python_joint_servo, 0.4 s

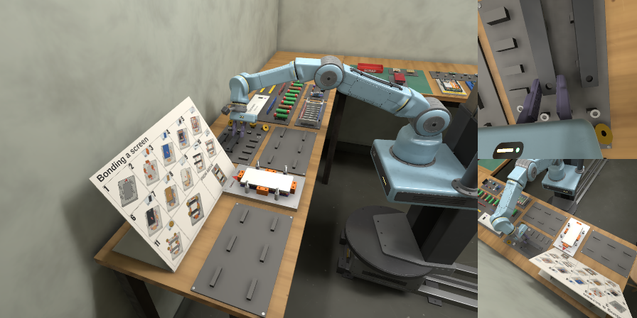R joints 1 63 -3 45 10 84 63, 775 69 30, 8 49 -87, 98 -18 0, 23. Torso joints 425. Base. Camera 582 1012 619, 15 -79 -60, -99 -17 -3
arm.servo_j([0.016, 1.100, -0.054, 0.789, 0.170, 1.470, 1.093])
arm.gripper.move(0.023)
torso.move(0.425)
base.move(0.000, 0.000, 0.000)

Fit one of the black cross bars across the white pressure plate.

arm.servo_j([-0.056, 0.915, -0.050, 1.063, 0.232, 1.336, 1.146])
arm.gripper.move(0.015)
